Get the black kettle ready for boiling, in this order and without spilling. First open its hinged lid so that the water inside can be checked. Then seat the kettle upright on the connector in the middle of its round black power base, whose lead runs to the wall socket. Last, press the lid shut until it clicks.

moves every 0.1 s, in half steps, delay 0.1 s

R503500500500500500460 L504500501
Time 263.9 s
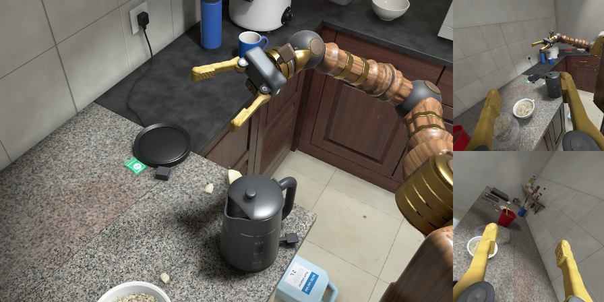C547 R497619387421507439441465573100e611649426 L507613257480507598598499520100e588583175

R511512500505500491460
R523534499513500477460
R537560496523500458467
R551584493532500442500 L506498500
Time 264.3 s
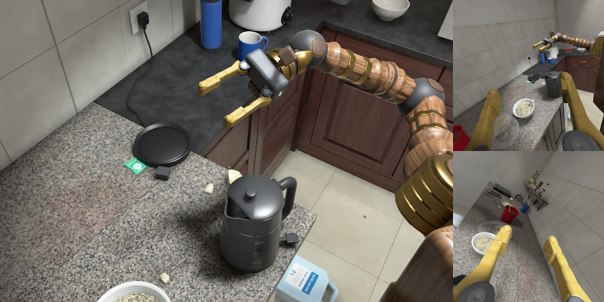C547 R499624386423519440437468571046e614646426 L507613257480507598598498520100e588583175

R559598493539500430500
R563606494543498425500
R565608495543498422500e448422517
R568608495543498422500e430430519
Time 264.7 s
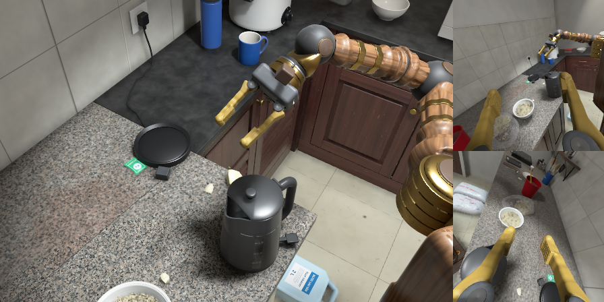C547 R508640384439559447426481564046e616634427 L507613256480507598598499520100e588583175

R565606495542500427500e414440518
R561606494539500432500
R547594494531500447500
R528576494522500465500
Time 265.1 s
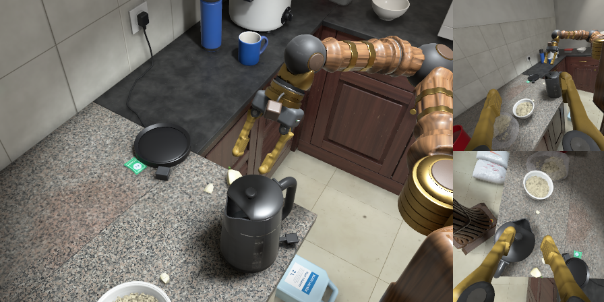C547 R517657383467587462422497562046e609627428 L507613256480507598598499520100e588583175

R514550494
hold
R506510500
hold
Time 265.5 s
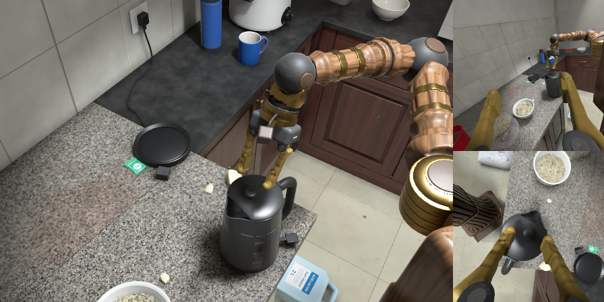C547 R518664382474591467421500562046e606625429 L507613256480507598598499520100e588583175

hold
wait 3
R504496504
hold
hold
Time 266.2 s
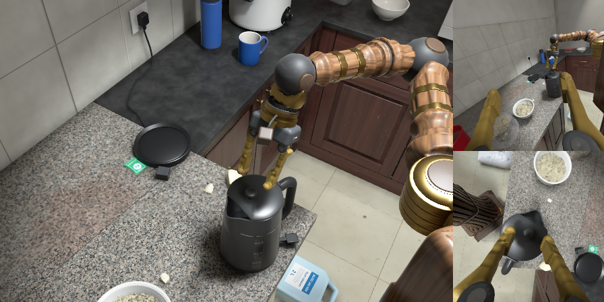C547 R518664382474591467421500562046e607625429 L507613257480507598598499520100e588583175

R506498503
hold
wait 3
R499514499
R494530495500498500500
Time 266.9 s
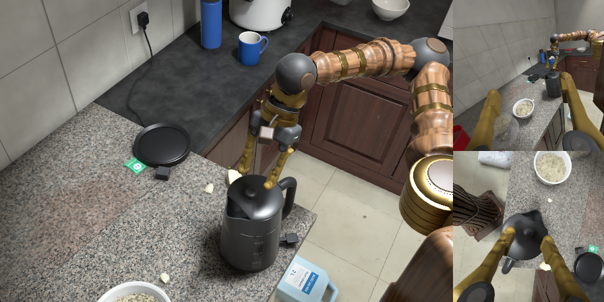C547 R519664382474591467421500562046e607625429 L507613257480507598598499520100e588583175

R490546490
R490552488
R493550490
R497540492
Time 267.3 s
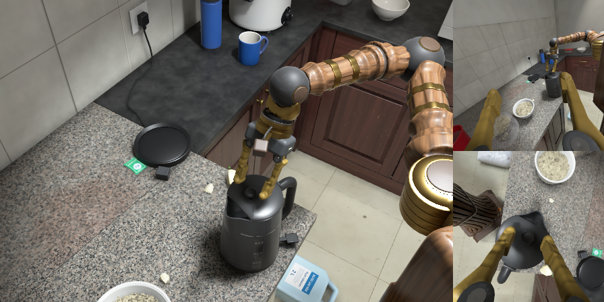C547 R516672380474591467421500561046e604625429 L507613257480507598598498520100e588583175

R500526494
hold
hold
R503500503500500500469
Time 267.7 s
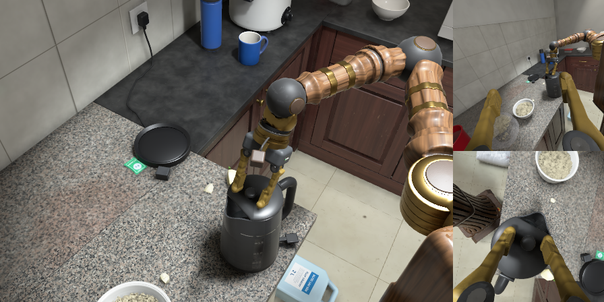C547 R516675379474591467421500561046e603625429 L507613257480507598598499520100e588583175

hold
hold
hold
hold
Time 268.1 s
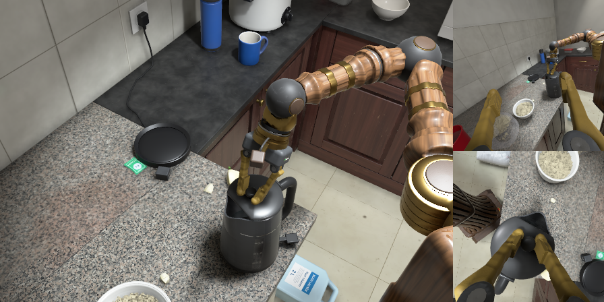C547 R516675379475591467421500561019e603625429 L507613256480507598598499520100e588583175

hold
R503498503499500501496
R504490504492500512500
R507480507484500523500
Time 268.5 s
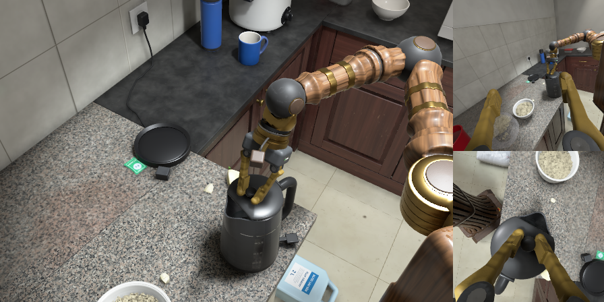C547 R516675379474590466421500561018e604625429 L507613256480507598598498520100e588583175

R509472508475500532500
R512468511474500536500
R514468511473502538500
R516468512471502539500
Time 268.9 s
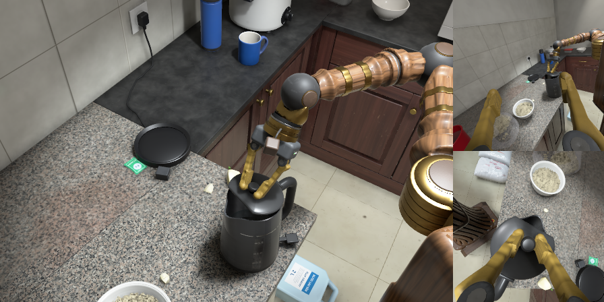C547 R517671380458578454421494561018e617628426 L507613257480507598598499520100e588583175

R517468514470502538500
R519470515470502538500
R520472516470502538500
R522474518470502538500
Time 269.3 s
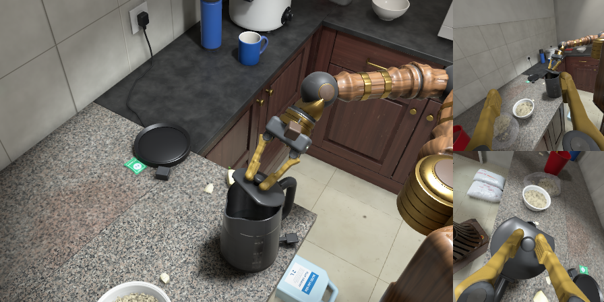C547 R519666382443559442423487563018e630638420 L507613257480507598598498520100e588583175

R523476519470502538500
R525476520470502538500
R526480519470500538500
R527482518470500538500e509536481
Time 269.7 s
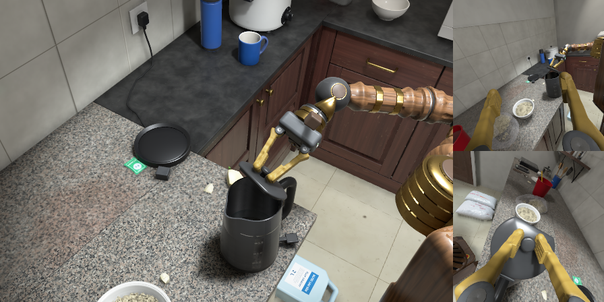C547 R523662384433535435427481565018e638653412 L507613256480507598598498520100e588583175

R529484519470500538500e511474500
R529486519470500535500e506434517
R530488523469502536500e499434521
R533490529469504536500e491456519 L504498498
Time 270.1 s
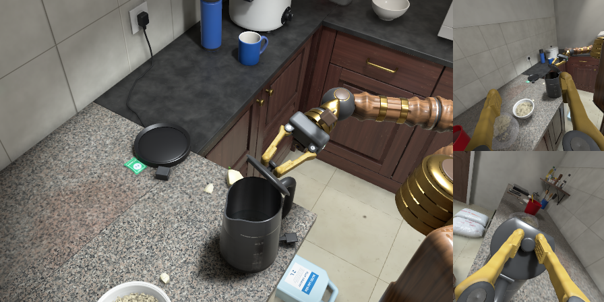C547 R526659386430510430430476567018e643648410 L507613257480507598598498520100e588583175

R535494530467506538500e485482516
R533496529469504536500e481506515
R530496526471504533500e476522513
R527498520477502528500e475530512
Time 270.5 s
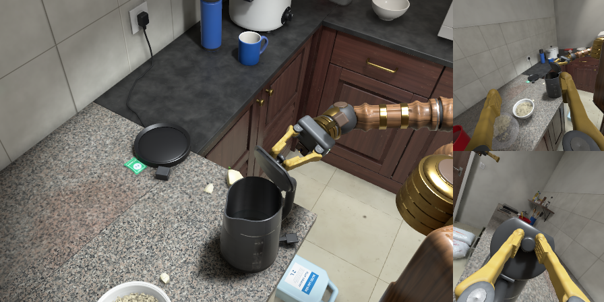C547 R531658390429483431436474572018e643647409 L507613257480507598598498520100e588583175

R519498515484502517500e476522513
Re479514513
hold
hold
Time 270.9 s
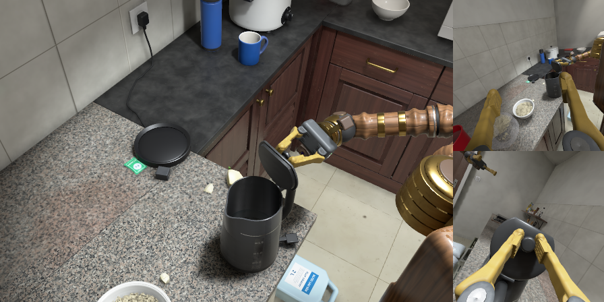C547 R532658392430474433438474574018e643649409 L507613256480507598598498520100e588583175

hold
R506500503499500501522
hold
hold
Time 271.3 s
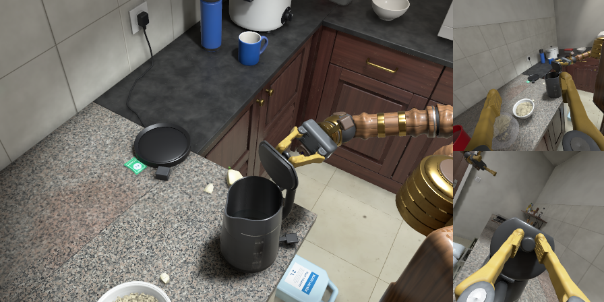C547 R533658392431473433438474574031e643649409 L507613256480507598598498520100e588583175

R504500504
R506500505
R520502516e485488516
R533506529500498500510e481470523
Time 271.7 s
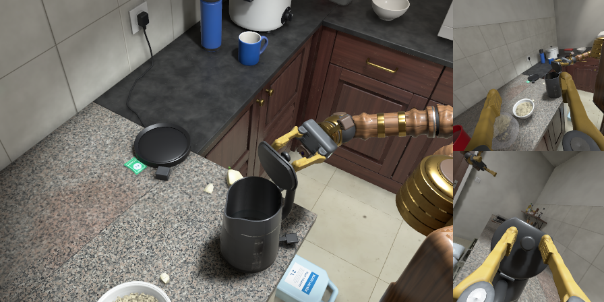C547 R533658392431473433438474574040e643648409 L507613257480507598598498520100e588583175

R542520540509484503500e455452545
R539534543517468505500e419442569
R527546536527448506500e375448589
R518554531534436507500e354466588
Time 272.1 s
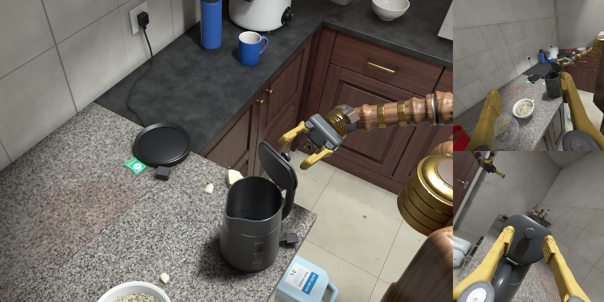C547 R540663399440478423430467564050e637640416 L508613256480507598598499520100e588583175

R512558525538430509500
R509560522541426509500
R503562520541426509500
R501562517541424509500
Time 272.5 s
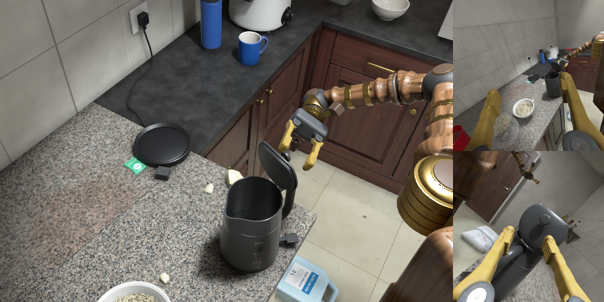C547 R542673403474495404415454525050e617637426 L508613257480507598598499520100e588583175

R498562514541424509500
R495562511541424509500
R492560509543426507500
R487560507544426509500
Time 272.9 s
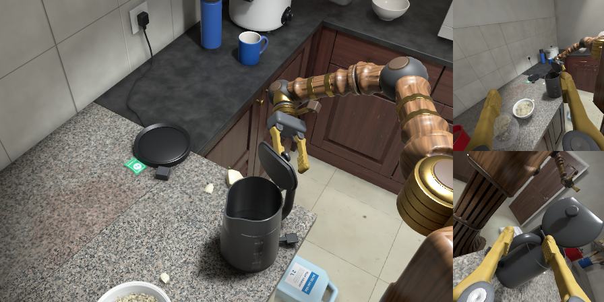C547 R541683405514517402416450480050e596637430 L507613257480507598598499520100e589583175

R486560506543426510500
R486556506541430509500
R489546506533440506500
R492534506526456505500
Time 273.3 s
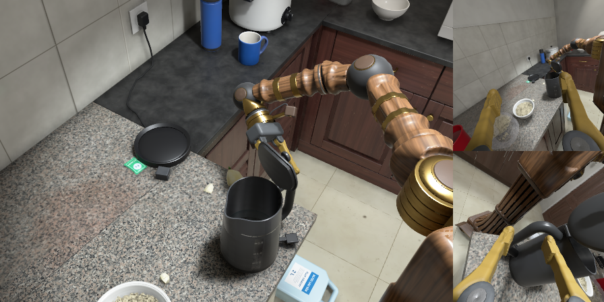C547 R538692406547538420434456440050e580636430 L507613257480507598598498520100e589583175

R496520504516472504500
hold
hold
hold
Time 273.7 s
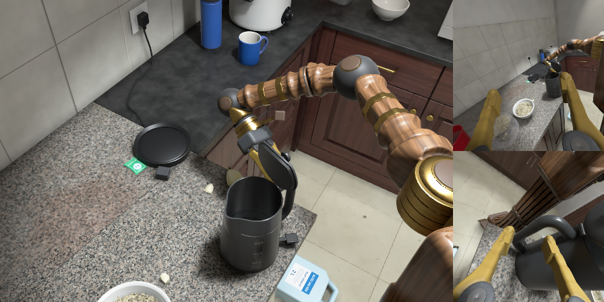C547 R538695407555544429442459430050e576636429 L507613257480507598598499520100e588583175

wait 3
R504498498
R506498497
hold
hold
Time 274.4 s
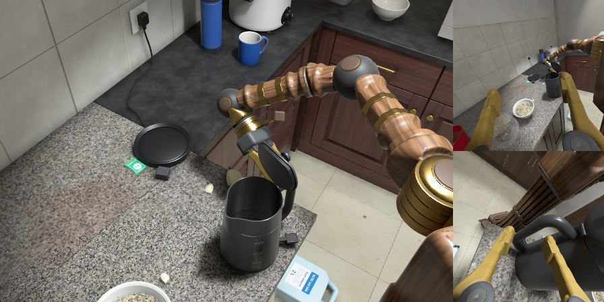C547 R538695406555544429442459429050e576636429 L507613257480507598598498520100e588583175

hold
R512506487
R523514472
R531520461500502500500
R535522457
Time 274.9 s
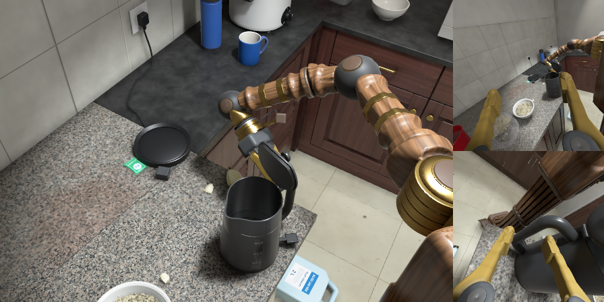C547 R539696404555544429442459429050e578636429 L507613257480507598598498520100e588583175

R534522461
R529518467
R521512478
hold
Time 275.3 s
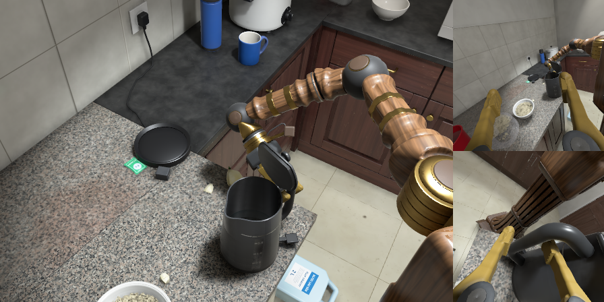C547 R544700398555544429442459430050e582636430 L507613257480507598598499520100e588583175

hold
R504498498500500500475
R503498500
R503498500
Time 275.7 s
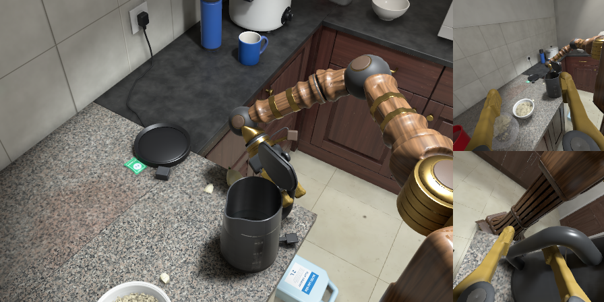C547 R545701397555544429442459430041e582636430 L507613257480507598598499520100e588583175

hold
hold
hold
R500494500497502503500
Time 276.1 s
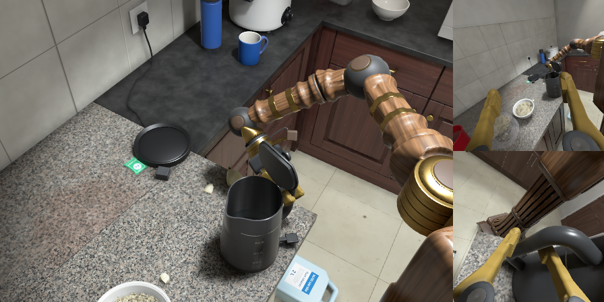C547 R545701397556544430441461429030e582636430 L508613257480507598598499520100e588583175

R499476501497506503494
R497452503496512504500
R489428503495524506500
R482418502493534510500
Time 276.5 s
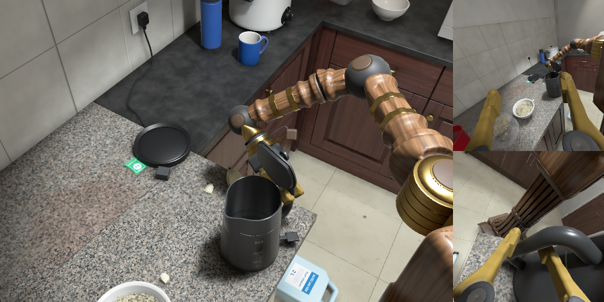C547 R544698397554544428437465431030e585636430 L507613257480507598598498520100e588583175

R473422505493544510500
R468440508493548510500
R465460508495550509500
R463476507496550510500
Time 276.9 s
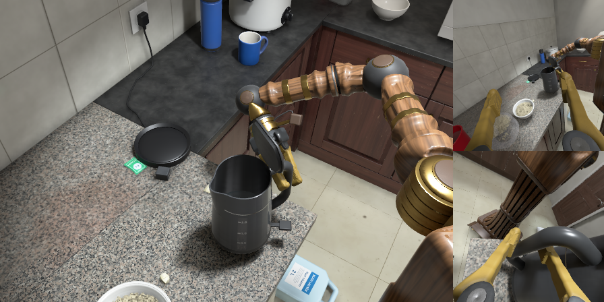C547 R539687398536544418423464447030e594637430 L507613257480507598598498520100e588583175

R461486507496552510500
R459490508498552511500
R456492508499552510500
R455492510500552511500
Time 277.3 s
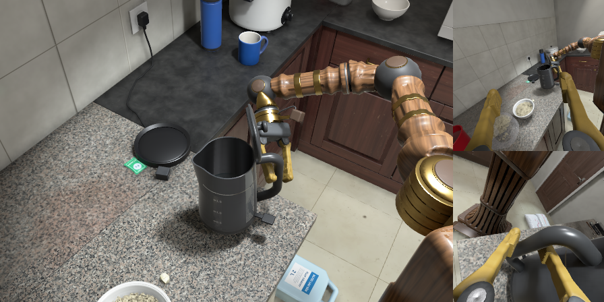C547 R533686399511544411411464471030e600638430 L507613257480507598598498520100e588583175

R452492510500552511500
R448492511500552511500
R444492513502552510500
R440492515503552511500
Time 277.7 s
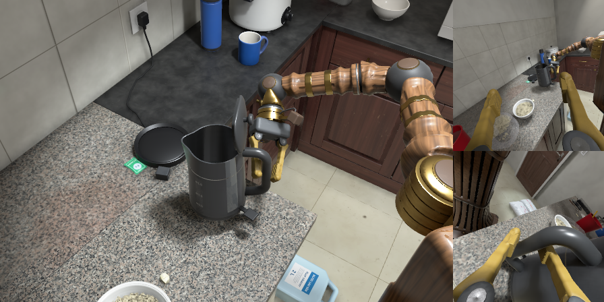C547 R524686401485544411407464498030e606638429 L507613257480507598598498520100e588583175

R437492517505552510500
R433492519506552511500
R430490519505552510500
R427490522506552511500
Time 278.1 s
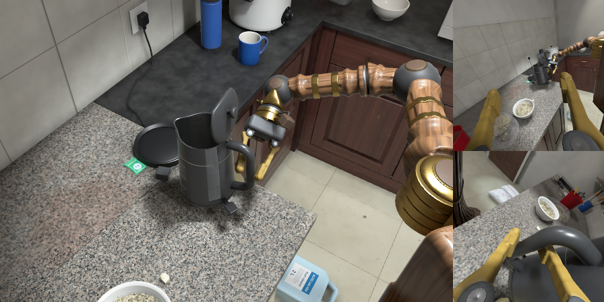C547 R514686403461544419410464524030e609639428 L507613257480507598598498520100e588583175

R427490522507552510500
R424490525507552510500
R423490526509552508500
R422490531509552508500
